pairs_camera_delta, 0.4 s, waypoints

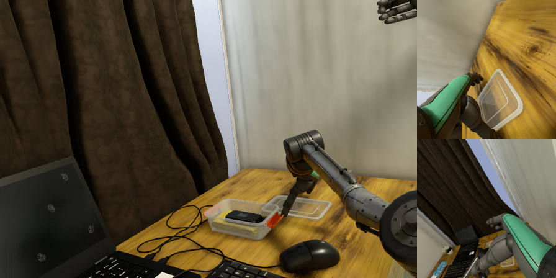R 425 -287 718, -71 51 -48, -63 -19 75, 96, tips 15 -12 123, 21 106 124, 4 106 125, -13 107 122, -28 104 102. L 218 158 855, -23 85 47, -58 27 -77, 96, tips 15 26 115, 21 -120 116, 4 -121 116, -13 -121 113, -28 -117 92. Camera 368, -13 -97 -20

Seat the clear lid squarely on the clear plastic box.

R: position x=+0 y=+0 z=+0 | L: position x=+3 y=+17 z=+4 rotation rx=+0.1 ry=+0.0 rz=+0.0 thumb thumb_x=+0 thumb_y=+0 thumb_z=+0 index index_x=+0 index_y=+1 index_z=+0 middle middle_x=+0 middle_y=+0 middle_z=+0 ring ring_x=+0 ring_y=+0 ring_z=+0 little little_x=+0 little_y=-1 little_z=-1
